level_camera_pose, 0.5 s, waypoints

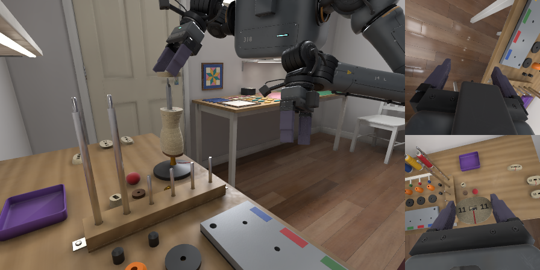R -95 3 565, -52 79 -34, -55 0 83, 77. L 233 175 498, -8 93 -35, -71 -30 -63, 94. Base. Camera 297, 0 31 95, 100 2 0
R476501391448579466445500583077 L558544374492593465429470437094 B500500500

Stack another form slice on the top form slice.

R476509391448578466445500583072
